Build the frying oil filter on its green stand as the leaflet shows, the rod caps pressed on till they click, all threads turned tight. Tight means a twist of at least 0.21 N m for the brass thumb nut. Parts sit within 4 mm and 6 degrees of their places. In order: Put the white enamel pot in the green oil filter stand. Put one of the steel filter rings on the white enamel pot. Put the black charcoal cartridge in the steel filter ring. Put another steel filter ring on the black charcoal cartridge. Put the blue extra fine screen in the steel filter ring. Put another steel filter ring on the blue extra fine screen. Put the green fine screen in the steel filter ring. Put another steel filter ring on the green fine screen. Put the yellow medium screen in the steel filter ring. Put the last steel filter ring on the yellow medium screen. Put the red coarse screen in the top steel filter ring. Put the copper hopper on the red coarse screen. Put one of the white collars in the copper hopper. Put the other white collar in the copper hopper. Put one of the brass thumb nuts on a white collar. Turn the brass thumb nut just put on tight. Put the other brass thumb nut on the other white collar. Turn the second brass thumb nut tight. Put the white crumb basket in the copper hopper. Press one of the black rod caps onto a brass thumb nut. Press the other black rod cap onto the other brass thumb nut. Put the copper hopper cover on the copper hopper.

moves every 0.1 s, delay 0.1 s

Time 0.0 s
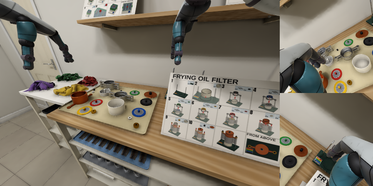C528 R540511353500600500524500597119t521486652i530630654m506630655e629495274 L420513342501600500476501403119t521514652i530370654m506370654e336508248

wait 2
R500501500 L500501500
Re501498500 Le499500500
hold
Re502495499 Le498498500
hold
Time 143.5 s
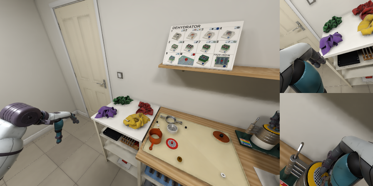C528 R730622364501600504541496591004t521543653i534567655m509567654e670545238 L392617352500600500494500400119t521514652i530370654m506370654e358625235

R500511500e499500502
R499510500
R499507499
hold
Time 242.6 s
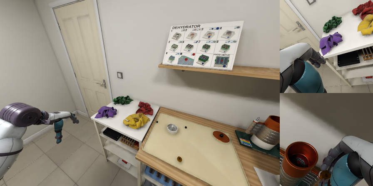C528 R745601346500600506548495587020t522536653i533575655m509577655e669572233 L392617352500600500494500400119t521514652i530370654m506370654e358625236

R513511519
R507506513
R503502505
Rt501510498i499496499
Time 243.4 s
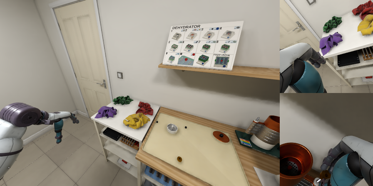C528 R750604352502600505548494587021t522536653i534576655m509578654e667572241 L392617352500600501494501400119t521514652i530370654m506370654e358625236

hold
R500504500499500500500
R499508500498500501500
R499510501497500502500
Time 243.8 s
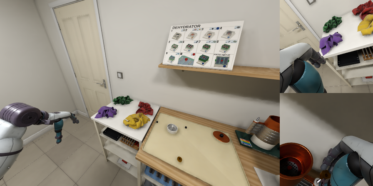C528 R750605352502600505548495587021t522536653i534576655m509578654e666572242 L392617352500600501494501400119t521514652i530370654m506370654e358625236

R500508501497500502500
R500505501
hold
hold
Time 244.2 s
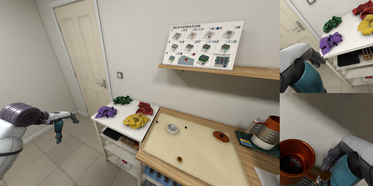C528 R750608352500600501548499588021t522536653i534576655m509578654e665572244 L392617352500600500494500400119t521514652i530370654m506370654e358625235

R500499500
hold
hold
R500504501498500501500
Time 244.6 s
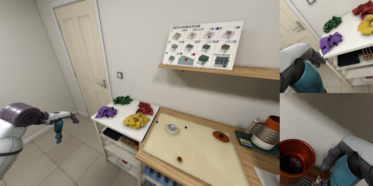C528 R750608352500600501548499588021t522536653i534576655m509578654e665572245 L392617352500600500494501400119t521514652i530370654m506370654e358625235

R501508501497500502500
R500510502497500501500
R500510501498500500500t501509498i499496499
R500506500499500500500t501508498
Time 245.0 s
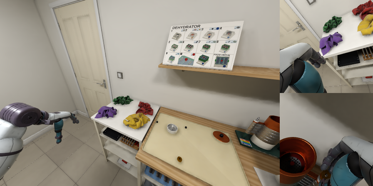C528 R750610353498600499548502588021t522536653i534576655m509578654e664571248 L392617352500600500494500400119t521514652i530370654m506370654e358625235

Ri499497499
R500500500
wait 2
Rt501504499i500498499m500498499
Rt500499500i500499500m500499500
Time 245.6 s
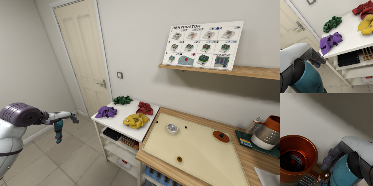C528 R750612353498600498548503588022t522534653i534576654m509578654e664572249 L392617352500600500494500400119t521514652i530370654m506370654e358625235

Ri500501500m500501500
hold
Rt500499500i500502500m500502500
Ri500502500
Rt500495500i500504500m500505500
Rt500496500m500504500
Rt500499500i500505500m500503500
hold
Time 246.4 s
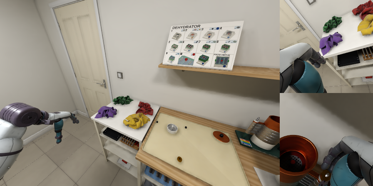C528 R750612353498600498548503588031t521530653i534580654m510583654e664572249 L392617352500600500494500400119t521514652i530370654m506370654e358625235

R502501498502500499500t500502500
R506503495504501497500
R510504491505501496500
R512503491e504500488
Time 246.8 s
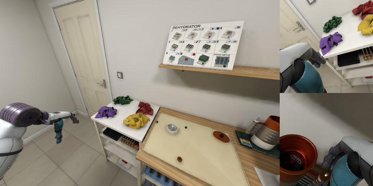C528 R751613352500600500549500587032t521531653i534584654m510584654e665573246 L392617352500600500494500400119t521514652i530370654m506370654e359625235

R509502493
R504501498
hold
hold
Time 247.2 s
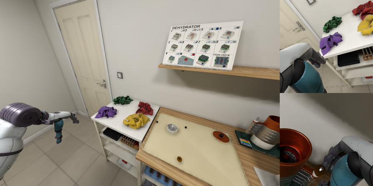C528 R755614350502600503549497587032t521532653i534584654m510584654e666573243 L392617352500600501494501400119t521514652i530370654m506370654e358625236

hold
R500499506
R499499512
R493499517
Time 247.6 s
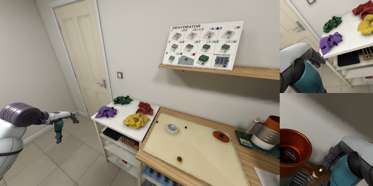C528 R755613351502600503549496587032t521532653i534584654m510584654e665572247 L392617352500600501494501400119t521514652i530370654m506370654e358625236

R487501515500500500500
R482500510
R480501504t506505500
R484500496t506508499
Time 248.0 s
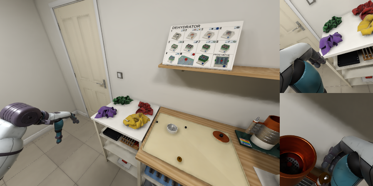C528 R750613355502600503549497587037t518527654i534584654m510584654e665575244 L392617352500600500494500400119t521514652i530370654m506370654e358625236

R489500489
R498501484t500501500
R506501482t499499500
R514502484m499496499
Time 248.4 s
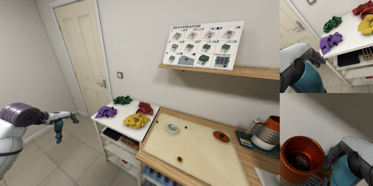C528 R746613352502600503549496587032t523533653i534584654m510588655e667576237 L392617352500600500494500400119t521514652i530370654m506370654e359625235

R519501488t499499500
R520501496m499490498
R518500502m499493498
R511500510i498494499m500499500
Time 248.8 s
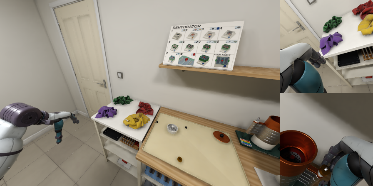C528 R752613349502600504549496587034t521532653i535589655m509584654e667575239 L392617352500600500494500400119t521514652i530370654m506370654e359625235

R503499515i499496499m500502500
R493500517i500499500
R487500514i500501500
R482500509
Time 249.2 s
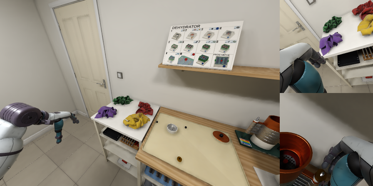C528 R754613353501600503549497587033t519530653i533583654m509583654e664573248 L392617352500600500494500400119t521514652i530370654m506370654e358625235

R480500505t505505500
R483501497t506507499
R489501490t504506499
R498501484t500501500
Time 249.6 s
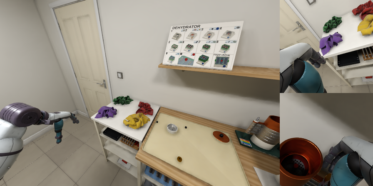C528 R747613355502600503549496587032t522532653i533584654m509584654e666576242 L392617352500600500494501400119t521514652i530370654m506370654e358625235

R506500482t499499500
R514501484
R519502488t499499500m500493498
R520501496i500498500m500491498
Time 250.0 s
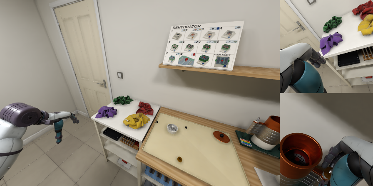C528 R748613350502600504549496587036t522532653i534586655m509591656e667576236 L392617352500600500494500400119t521514652i530370654m506370654e358625235

R518501502i499495500m500494499
R511501510i499494499m500499500
R503500515i499496499m500502500
R493499517i500499500m500502501
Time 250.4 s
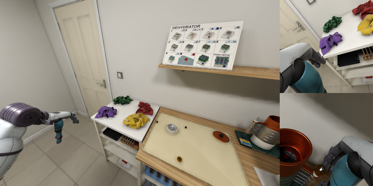C528 R755614350501600504549496587031t522532653i533584655m509582654e665574245 L392617352500600500494500400119t521514652i530370654m506370654e358625236

R486499514i500501500
R481500509e503505489
R480501505t505505500
R484501497t505507500
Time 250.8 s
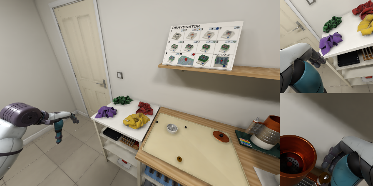C528 R751614355502600503549497587037t518527653i533584654m509584655e665574246 L392617352500600500494500400119t521514652i530370654m506370654e358625236

R489501490t503506500
R498501484t500501500
R506500482t499499500
R514501484t499498500
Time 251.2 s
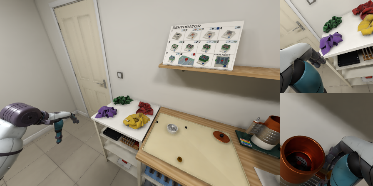C528 R746614352502600503549496587033t522533653i533584654m510589656e667576236 L392617352500600500494501400119t521514652i530370654m506370654e358625235

R519501488m499492498
R520501496m499490497
R518500502i499495500
R511500510i499494500m500500499
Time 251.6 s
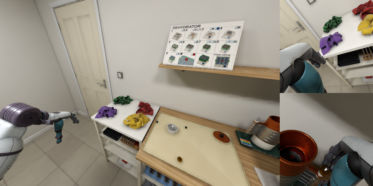C528 R752614349502600504549496587034t522532653i534589655m509583654e667575239 L392617352500600500494500400119t521514652i530370654m506370654e359625235

R503500515i500495500m500502501
R493500517i500499500
R487500514i500501500
R482499510
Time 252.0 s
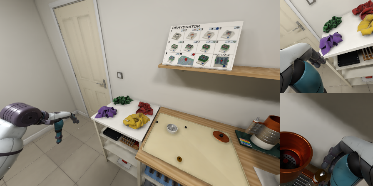C528 R753614354501600503549497587034t518529654i534583655m509584655e664573247 L392617352500600500494500400119t521514652i530370654m506370654e358625235

R480500505t504505500
R483501497t505507499
R489502489t503506499
R498501484t500501500
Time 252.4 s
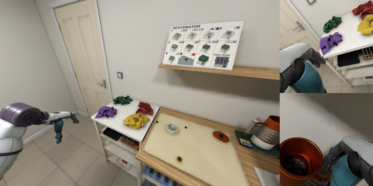C528 R747614354502600503549496587031t522532653i534584655m509584655e666576239 L392617352500600500494500400119t521514652i530370654m506370654e359625235

R506500482t499499500
R514501484
R519501488m500492498
R520501496m500491497
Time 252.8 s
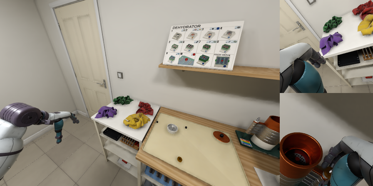C528 R749614349502600504549496587036t522532653i534588655m509589656e667576237 L392617352500600500494500400119t521514652i530370654m506370654e358625235

R518500503i499495499m500494498
R511501510i499494498m500500499
R502500515i499496499m500502501
R493500517i500499500
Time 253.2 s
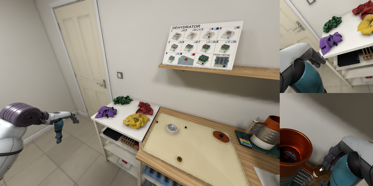C528 R755614350501600504549496587031t521532653i534584654m509582654e665574245 L392617352500600500494500400119t521514652i530370654m506370654e358625236

R487499515i500501500
R482500510i500501500e502504490
R480501504t505505500
R483501497t506508500
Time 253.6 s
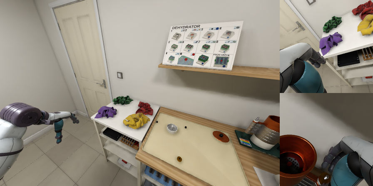C528 R751614355502600503549497587038t517526654i533584654m509584655e664574247 L392617352500600500494500400119t521514652i530370654m506370654e358625236

R489501490t504506499
R498500484t500501500
R506500482
R513501484t498498500
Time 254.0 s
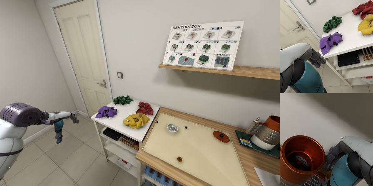C528 R746614352502600503549496587033t523533653i533584654m510589656e667576236 L392617352500600500494500400119t521514652i530370654m506370654e359625235

R519501488t499499500m499492498
R520501496i500499500m499490497
R518500501i499495500
R511500503i499494500m500499500
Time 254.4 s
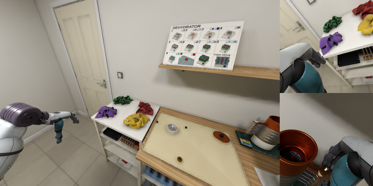C528 R752614349502600504549496587034t521532653i535589655m509583654e667575239 L392617352500600500494500400119t521514652i530370654m506370654e359625235

R505500502m500502501
hold
Ri500501500
hold
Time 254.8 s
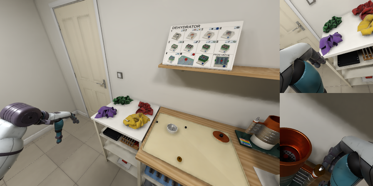C528 R755614350501600503549496587031t521532653i534583655m509584655e666573244 L392617352500600500494500400119t521514652i530370654m506370654e358625236

hold
hold
hold
R500500501
hold
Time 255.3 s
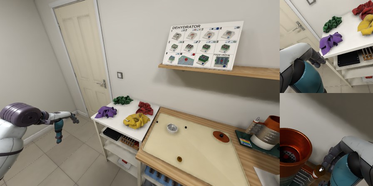C528 R755614350502600503549496587032t521532653i534584655m509584655e666573244 L392617352500600500494500400119t521514652i530370654m506370654e358625236

hold
hold
R500500506
R498499512
R492500516
